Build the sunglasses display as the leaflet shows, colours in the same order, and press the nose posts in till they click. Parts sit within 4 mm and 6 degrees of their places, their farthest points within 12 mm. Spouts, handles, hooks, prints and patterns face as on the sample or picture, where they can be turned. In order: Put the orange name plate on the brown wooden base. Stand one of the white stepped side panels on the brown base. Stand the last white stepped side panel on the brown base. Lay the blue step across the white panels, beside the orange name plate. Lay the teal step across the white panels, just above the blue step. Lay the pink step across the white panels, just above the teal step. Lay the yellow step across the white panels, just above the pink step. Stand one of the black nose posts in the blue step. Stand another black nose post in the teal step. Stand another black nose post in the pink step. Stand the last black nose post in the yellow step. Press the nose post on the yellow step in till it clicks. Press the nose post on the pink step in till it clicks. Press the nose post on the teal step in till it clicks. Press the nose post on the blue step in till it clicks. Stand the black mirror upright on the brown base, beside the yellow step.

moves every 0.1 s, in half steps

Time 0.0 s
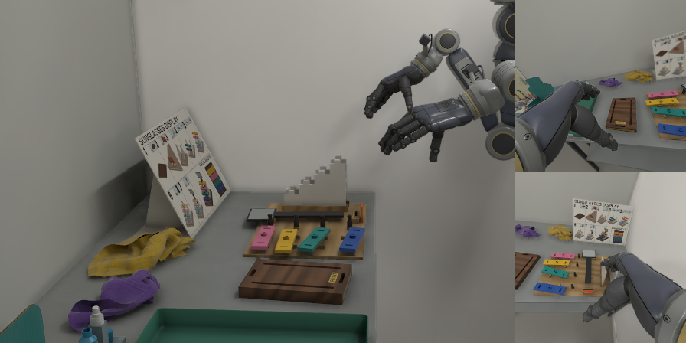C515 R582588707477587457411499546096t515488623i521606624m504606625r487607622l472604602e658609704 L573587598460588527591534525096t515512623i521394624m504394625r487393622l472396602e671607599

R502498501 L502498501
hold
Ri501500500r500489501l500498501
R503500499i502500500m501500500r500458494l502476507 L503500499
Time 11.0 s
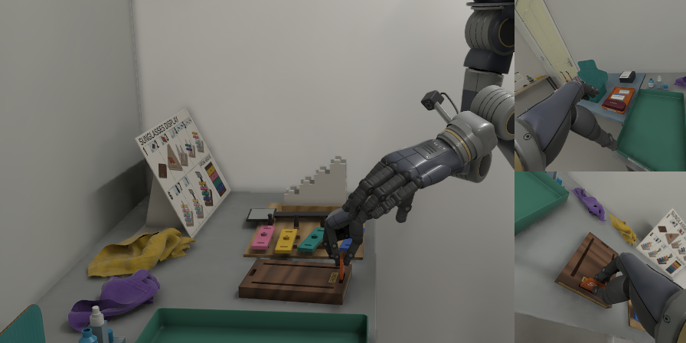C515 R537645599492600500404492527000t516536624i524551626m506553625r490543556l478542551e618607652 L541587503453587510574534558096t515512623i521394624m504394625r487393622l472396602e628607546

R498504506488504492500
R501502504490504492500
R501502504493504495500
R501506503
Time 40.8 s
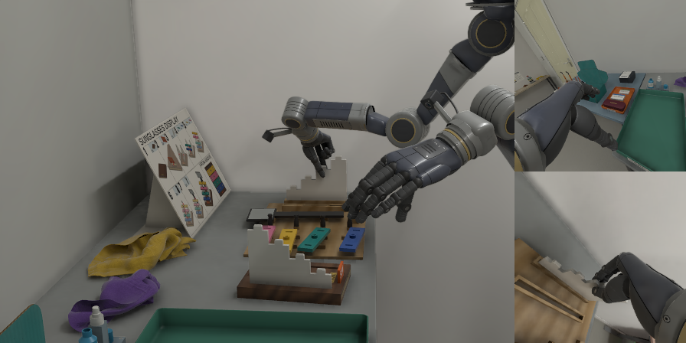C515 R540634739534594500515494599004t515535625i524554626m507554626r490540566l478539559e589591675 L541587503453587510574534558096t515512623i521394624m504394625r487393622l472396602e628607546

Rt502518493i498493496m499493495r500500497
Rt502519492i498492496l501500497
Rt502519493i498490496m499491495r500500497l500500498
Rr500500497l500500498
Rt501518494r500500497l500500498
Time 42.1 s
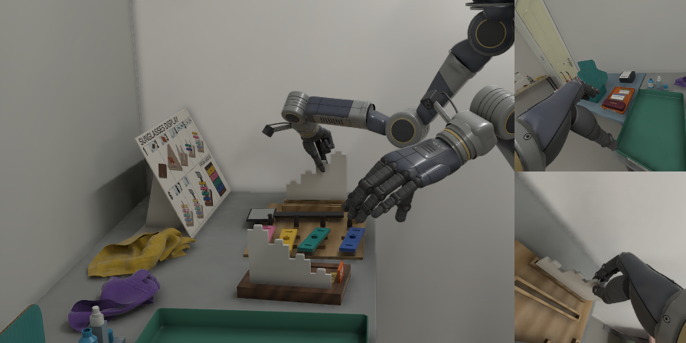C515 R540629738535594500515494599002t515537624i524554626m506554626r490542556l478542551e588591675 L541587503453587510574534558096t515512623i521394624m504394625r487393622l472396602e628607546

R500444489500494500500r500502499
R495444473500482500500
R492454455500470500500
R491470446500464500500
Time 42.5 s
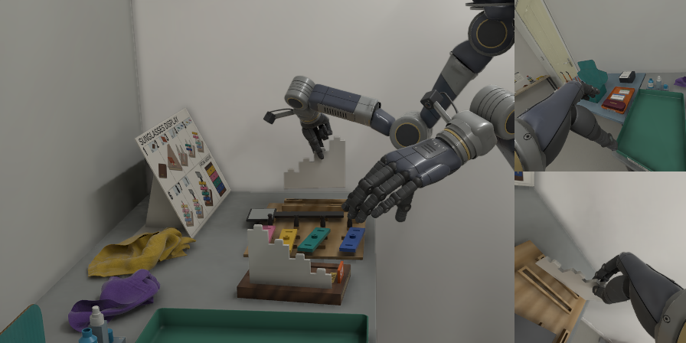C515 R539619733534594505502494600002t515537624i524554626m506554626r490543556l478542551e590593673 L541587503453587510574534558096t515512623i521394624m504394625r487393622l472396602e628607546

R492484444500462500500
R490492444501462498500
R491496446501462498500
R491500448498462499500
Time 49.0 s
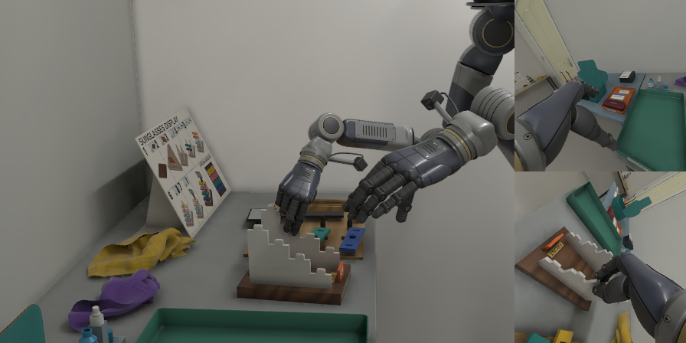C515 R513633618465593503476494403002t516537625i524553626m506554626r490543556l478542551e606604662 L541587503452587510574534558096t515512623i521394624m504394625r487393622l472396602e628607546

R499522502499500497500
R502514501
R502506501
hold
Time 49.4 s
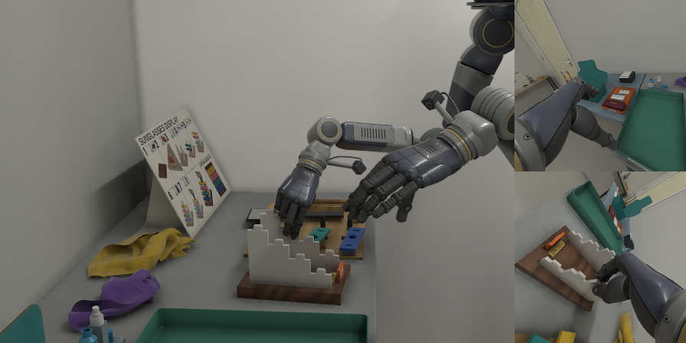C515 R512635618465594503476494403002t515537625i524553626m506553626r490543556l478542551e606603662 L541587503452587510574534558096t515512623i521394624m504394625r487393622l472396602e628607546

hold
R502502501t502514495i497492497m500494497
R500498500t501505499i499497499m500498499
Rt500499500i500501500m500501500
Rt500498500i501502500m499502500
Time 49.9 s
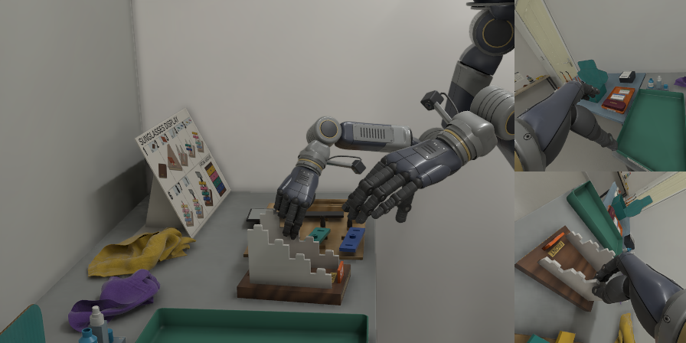C515 R512635618466594503476494403004t515535625i524554626m506554626r490543556l478542551e605603662 L541587503453587510574534558096t515512623i521394624m504394625r487393622l472396602e628607546

R501498503t500497500i500503500m500503500
Rt500496500i500504500m500504500
Rt500490500i500512500m500511500r500498504l500498504
Rt500494499i500510499l500499503
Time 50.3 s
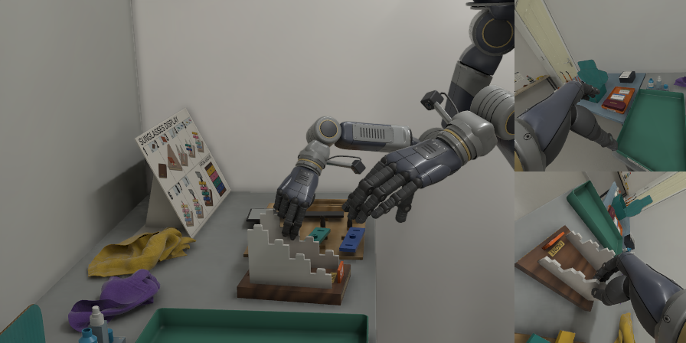C515 R512635618465594503476494403010t515532625i524557626m506558626r490543556l478542551e605603662 L541587503453587510574534558096t515512623i521394624m504394625r487393622l472396602e628607546

Rm500507499r500498507l501498506
Rr500500504
Rm500501500r500500503l500500503
R502486501t500491500i499509500m500509500r500500502l500500502
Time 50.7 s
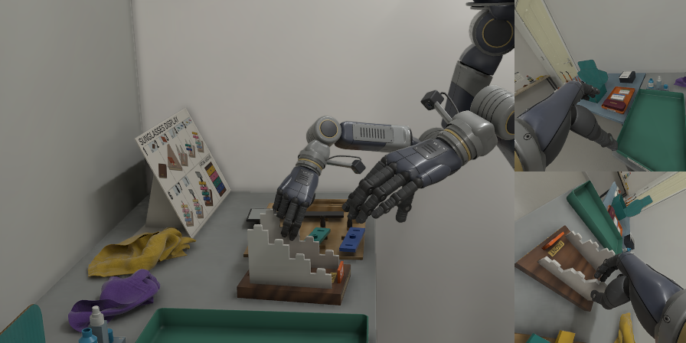C515 R512634618465594503476494403024t515527624i524566625m506566625r490541563l479539557e605603662 L541587503453587510574534558096t515512623i521394624m504394625r487393622l472396602e628607546

R502468501t500483500i499517500m500517500r500500502l500500502
R503450503500502500500t500483500i500517500m500516500r500500502
R505438504500506500500r500500502
R513442511499516497500i500504500m500504500
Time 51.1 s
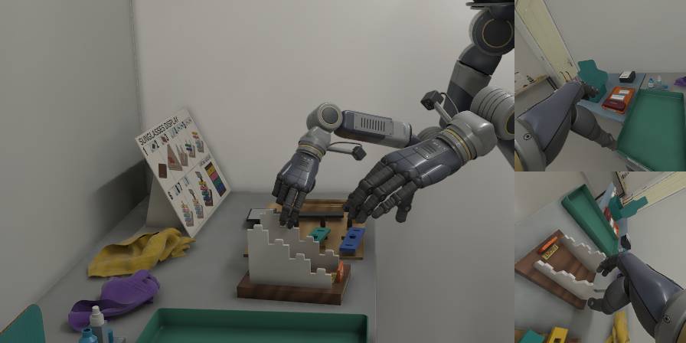C515 R513625618465594504474494404058t515510624i524583625m506583625r490541565l479539559e603603662 L541587503453587510574534558096t515512623i521394624m504394625r487393622l472396602e628607546

R524456523498526493500r500499501
R530476529499534491500
R532494530498538493500
R532510530496538492500
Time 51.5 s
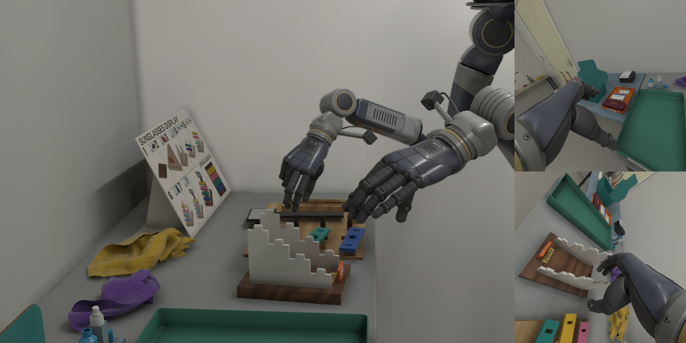C515 R518619624472595510452495413061t515509624i524585625m506584625r490540566l479539559e609605661 L541587503453587510574534558096t515512623i521394624m504394625r487393622l472396602e628607546

R531518532496536492500
R531522532496536494500
R532524530496538494500
R532526530494538494500
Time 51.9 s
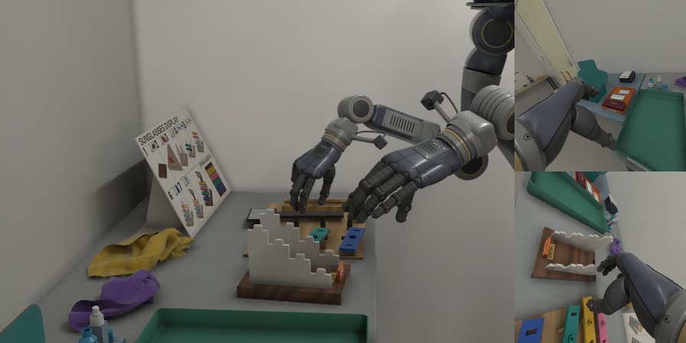C515 R525624631480597513429495430061t515509624i524585625m506584625r490540566l479539559e620608659 L541587503453587510574534558096t515512623i521394624m504394625r487393622l472396602e628607546

R531528532494536494500
R531528532496536494500
R531528532495536496500
R531526532493536495500
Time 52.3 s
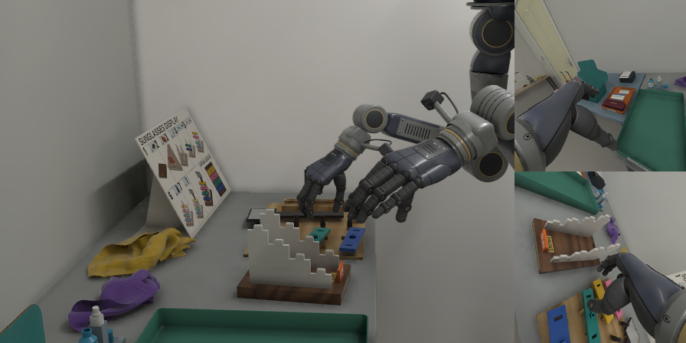C515 R532630638488598513412495453061t515509624i524585625m506584625r490540566l479539559e631609657 L541587503453587510574534558096t515512623i521394624m504394625r487393622l472396602e628607546

R531528532493538495500
R531528532492538497500
R533528533494536498500
R532528535494536498500
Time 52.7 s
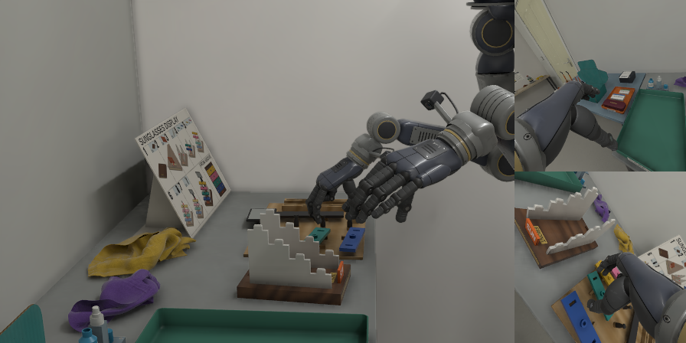C515 R539637645494599510402496479061t515509624i524585625m506584625r490540566l479539559e641608654 L541587503453587510574534558096t515512623i521394624m504394625r487393622l472396602e628607546

R531528532492536499500
R531528532492536499500
R533528533492538499500
R533526533494536500500
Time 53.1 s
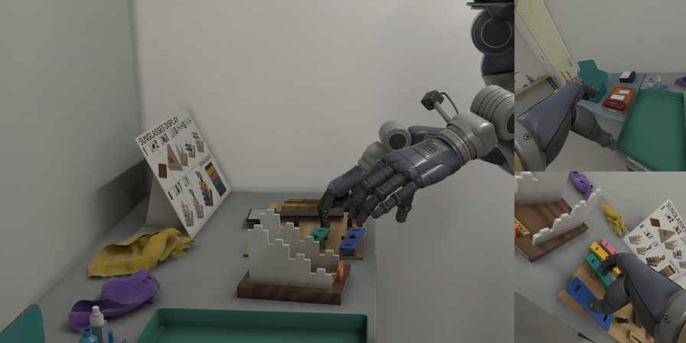C515 R546643652497600505400496508061t515509624i524585625m506584625r490540566l479539559e650607651 L541587503453587510574534558096t515512623i521394624m504394625r487393622l472396602e628607546

R530526529494534500500
R524520523494528500500
R519514517496520501500
R511508510
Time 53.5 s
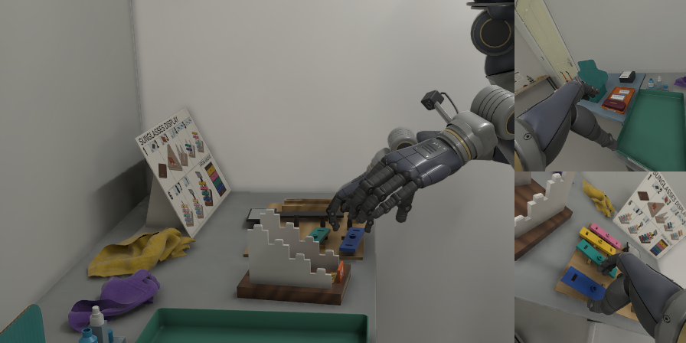C515 R551647657497600501404497529061t515509624i524585625m506584625r490540566l479539559e656605649 L541587503453587510574534558096t515512623i521394624m504394625r487393622l472396602e628607546

R505502504500504500500
R501500503
hold
hold
hold
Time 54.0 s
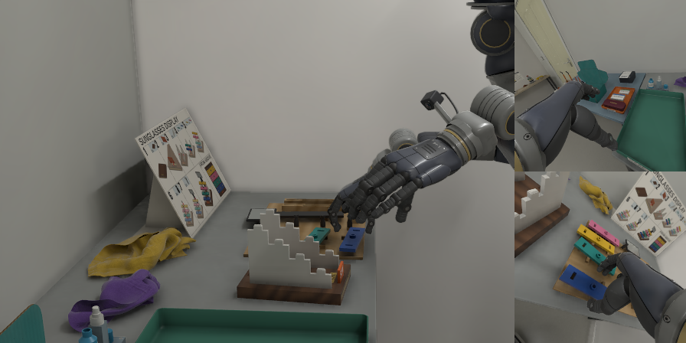C515 R551648657497600501405497531061t515509624i524585625m506584625r490540566l479539559e656605648 L541587503453587510574534558096t515512623i521394624m504394625r487393622l472396602e628607546

R500512500500498500500t500506500i500495500m500495500
R500524500
R502528501t500506500i500495500m500495500
R502524501t500505500i500495500m500495500e501498490
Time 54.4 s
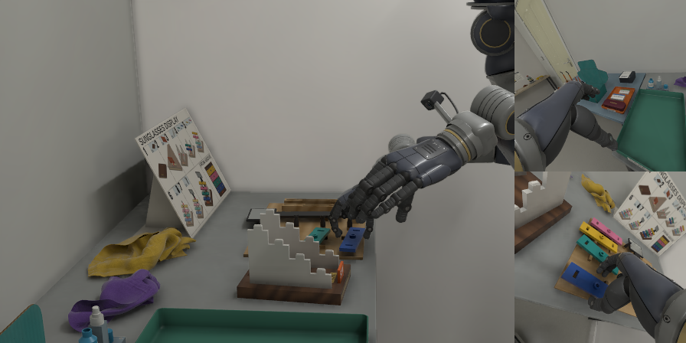C515 R551652657497600501405497530051t515514624i524580625m506580625r490540566l479539559e656605648 L541587503453587510574534558096t515512623i521394624m504394625r487393622l472396602e628607546

R502514501t500504500i500495500m500495500e501500492
Ri500495500m500495500
Rt500504500i500496500m500495500
Ri500496500m500495500
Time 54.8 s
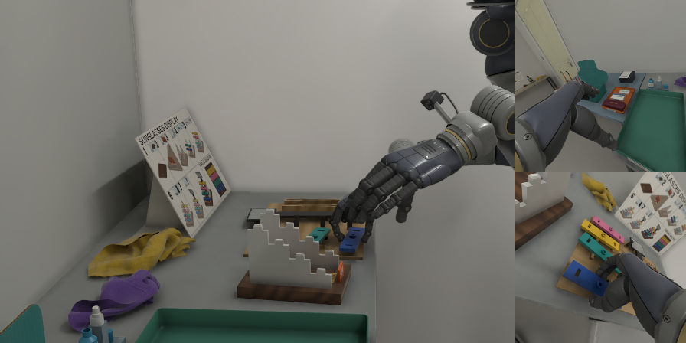C515 R551654657497600501405497530041t515518624i524574625m506574625r490540566l479539559e656605647 L541587503453587510574534558096t515512623i521394624m504394625r487393622l472396602e628607546

Rt500504500i500496500m500495500
Rt499503500i500496500m500495500
Rt499499500i500496500m501500500
Rt500501500i500501500m500499500
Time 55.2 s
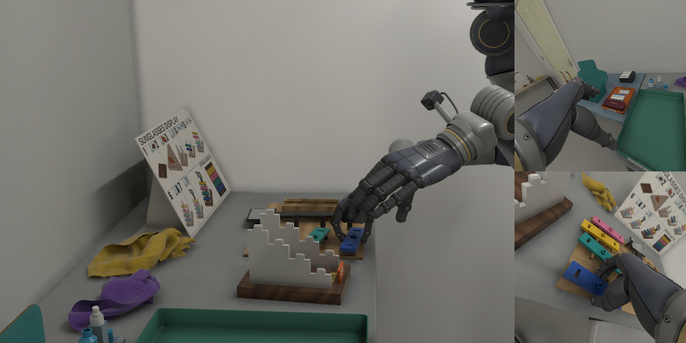C515 R551654657497600501405497530036t515519624i524570625m506570626r490540566l479539559e656605647 L541587503453587510574534558096t515512623i521394624m504394625r487393622l472396602e628607546

Rt501508499i500498500m500497499r500500499l500500499
Rt502516497i499496499m499493498r500500497l500500497
Rt502518496i499492498m500491497l501500497
Rr500500497
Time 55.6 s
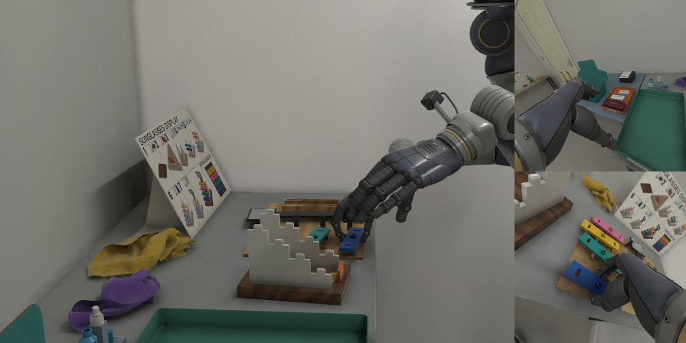C515 R551654657497600501405497530034t516522624i523571625m506570625r490540564l478539557e656605647 L541587503453587510574534558096t515512623i521394624m504394625r487393622l472396602e628607546

Rt501517497i499490498m500490497r500500497l501501498
Ri499491498l501501498
Rr500500497l500500498
R502498501r500500497l500500498
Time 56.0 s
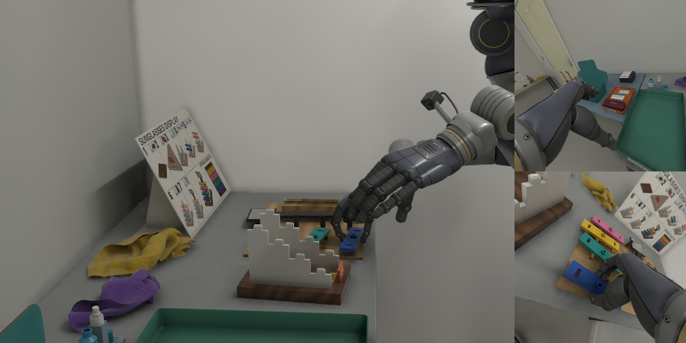C515 R551654657497600501405497530033t516521625i523570625m507569625r490540561l479540555e656605647 L541587503453587510574534558096t515512623i521394624m504394625r487393622l472396602e628607546

R501486498
R497470490t500518496r500501497l500501498
R490458469
R482454447500498500500
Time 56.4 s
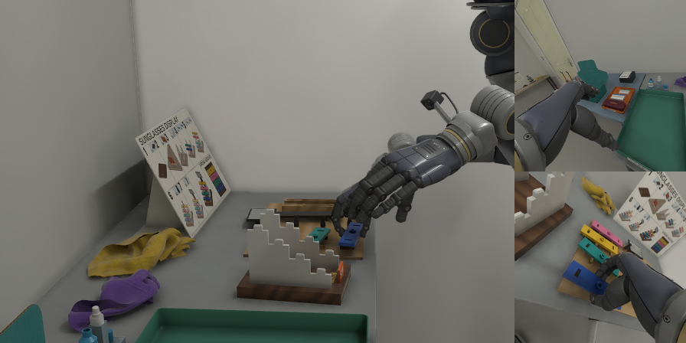C515 R550649654497600501405497530033t515521625i523570625m507569625r491541557l479541552e655605649 L541587503453587510574534558096t515512623i521394624m504394625r487393622l472396602e628607546

R476450430r499501499l500501499
R472448422500498500500
R473448421500498500500
R473448421500498500500r500502499
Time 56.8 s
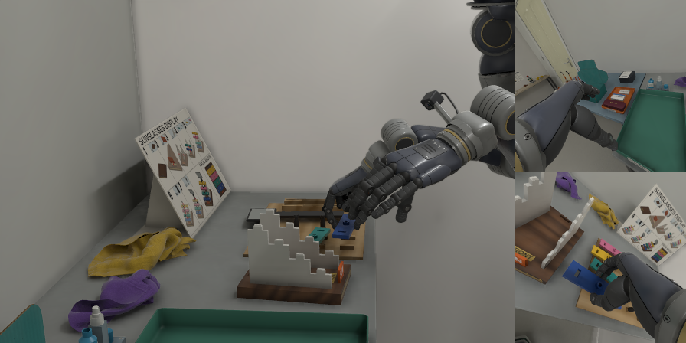C515 R544638638497600501404497528033t515521625i523570625m507569625r490541557l478542551e643608655 L541587503453587510574534558096t515512623i521394624m504394625r487393622l472396602e628607546

R473448421500498500500
R473450419
R472458416498498499500
R471468414498496499500
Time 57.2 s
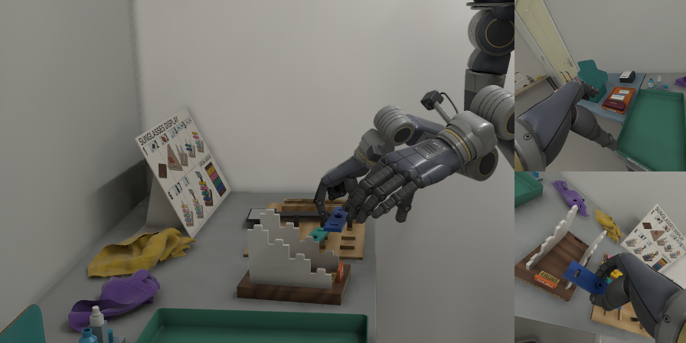C515 R538627620497600501404497527033t515521625i523570625m507569625r490543556l478542551e621608659 L541587503453587510574534558096t515512623i521394624m504394625r487393622l472396602e628607546

R471488414
R471512418
R479542438
R488564462
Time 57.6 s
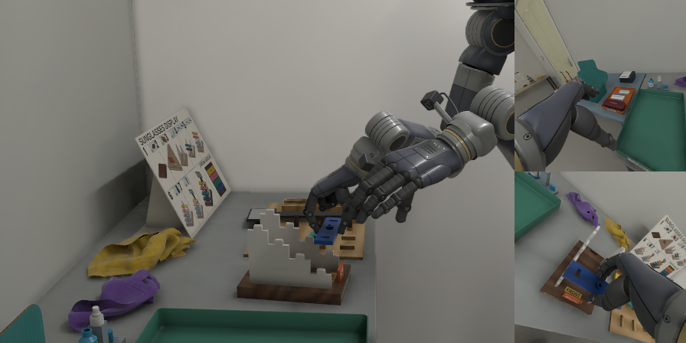C515 R531630602498600501403497526033t515521625i523570625m507569625r490543556l478542551e605604654 L541587503453587510574534558096t515512623i521394624m504394625r487393622l472396602e628607546

R495560483499498502500
R501544498
R501522503
R501506503
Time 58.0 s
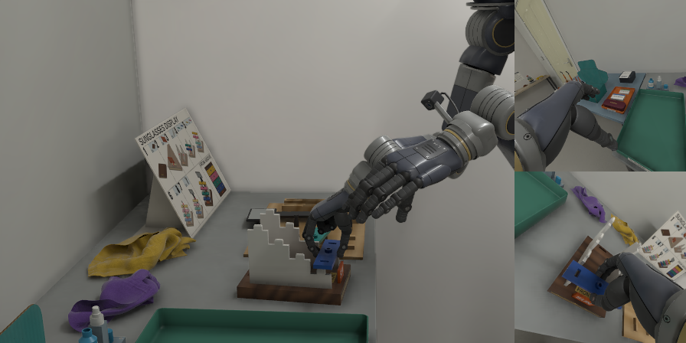C515 R531640600497600501403497525033t515521625i523570625m507569625r490543556l478542551e607604654 L541587503453587510574534558096t515512623i521394624m504394625r487393622l472396602e628607546

hold
hold
R495502502499500497500
R490504505498500495500
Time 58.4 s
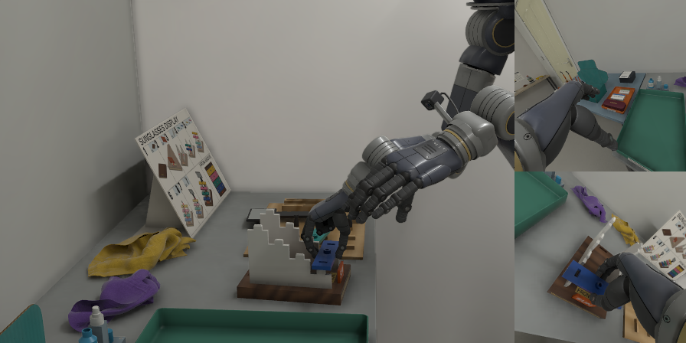C515 R529641600498600501403498525033t515521625i523570625m507569625r490543556l478542551e606604654 L541587503453587510574534558096t515512623i521394624m504394625r487393622l472396602e628607546

R492508504
R499510502501500498500
R502516501
R502520501t502518495
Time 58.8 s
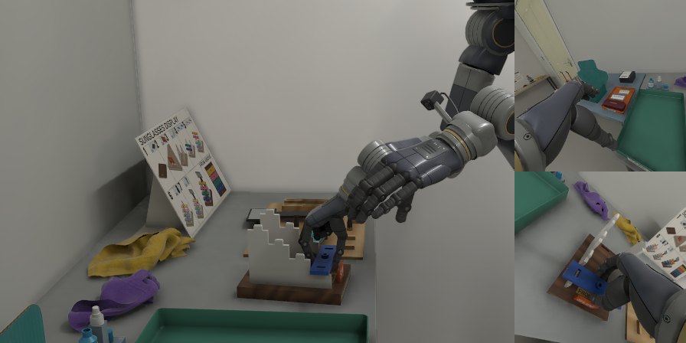C515 R529644600500600501403500525033t515521625i523570625m507569625r490543556l478542551e605604654 L541587503453587510574534558096t515512623i521394624m504394625r487393622l472396602e628607546

hold
R501504503
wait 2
Rt501514497i500494499m499493498
R502498501t500505500i500498500m500498500
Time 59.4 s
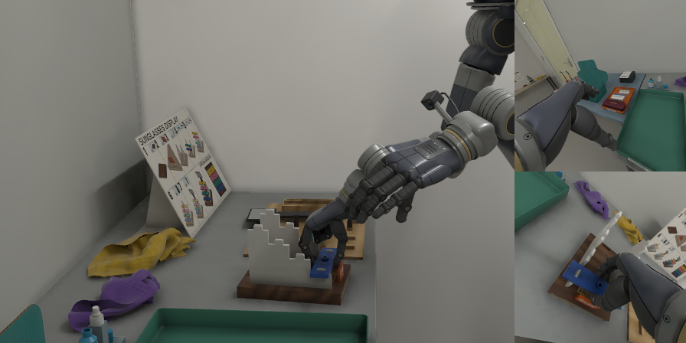C515 R529645600500600501403499525033t515521624i524570625m506569625r490543556l478542551e606604654 L541587503453587510574534558096t515512623i521394624m504394625r487393622l472396602e628607546

Rt500499500i500501500m500501500
Rt500498500i500502500m500502500
Rt500497500i500503500m500503500
Rt500496500i500504500m500504500
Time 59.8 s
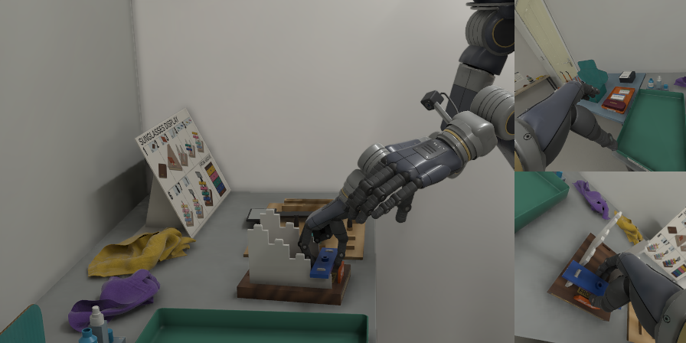C515 R529645600500600501403500525039t515519624i524572625m506572626r490543556l478542551e606604654 L541587503453587510574534558096t515512623i521394624m504394625r487393622l472396602e628607546

Rt500493500i500507500m500508500r500498504l501498502
Rt500492500i500506500r500499503l500499503
Rt500492500r500498507l501498506
Rt500492500i500502500r500500504l500499505
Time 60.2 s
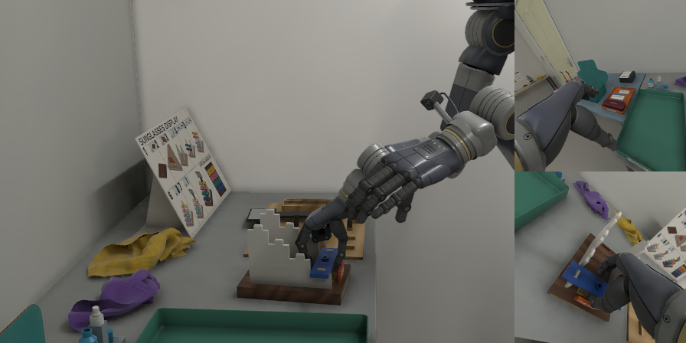C515 R528645600500600501403499525048t515516624i524579625m506579626r490541561l479540556e606604654 L541587503453587510574534558096t515512623i521394624m504394625r487393622l472396602e628607546

R504496501t500489500i500504500m500503500r500499503l500500503
R504480501t500485500i500506500m500505500r500500502l500500502
R504460501t500490500i500505500r500500502l500500502
R502440505t500501500r500500502e482492502
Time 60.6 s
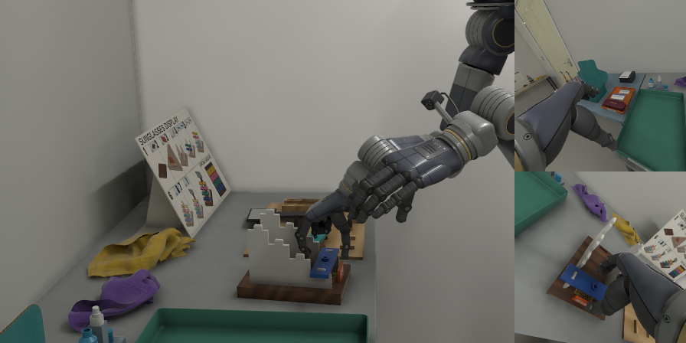C515 R529639600500600501403500525065t515504624i524584625m506584626r490541564l478539559e605604653 L541587503452587510574534558096t515512623i521394624m504394625r487393622l472396602e628607546

R502426513r500500502e479492505
R499418534500502500500t500505500
R502426556500504500500r500499501
R502456581500506500500
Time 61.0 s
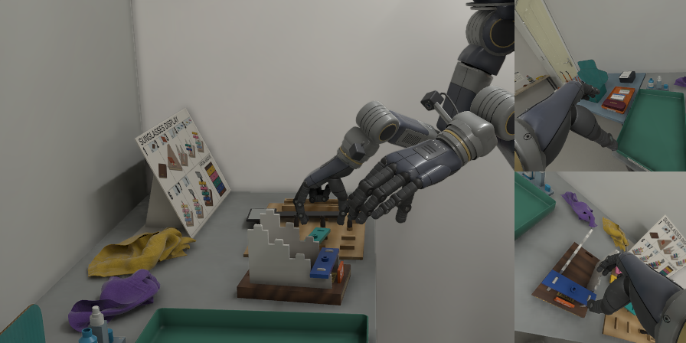C515 R529623609499600500404499527061t515508624i524584625m506584626r490540566l478539559e603603655 L541587503453587510574534558096t515512623i521394624m504394625r487393622l472396602e628607546

R502490598500506500500
R501518602499506502500
R500536597499506502500
R501546594502506501500
